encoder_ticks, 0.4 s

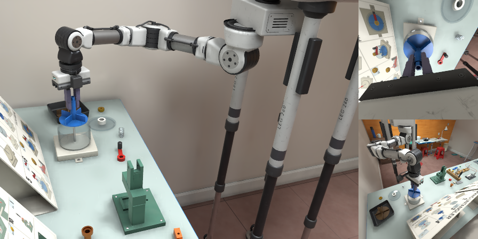R joints 61 86 -82 95 86 -98 103, 765 -135 175, 1 0 -100, -94 -34 -1, 17. Torso joints 646. Base. Camera 870 985 743, -36 -80 -48, -93 36 8
2744,3030,1116,3124,3031,935,3216,17,646,0,0,2048

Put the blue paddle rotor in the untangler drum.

2745,3023,1110,3125,3024,941,3215,0,646,0,0,2048
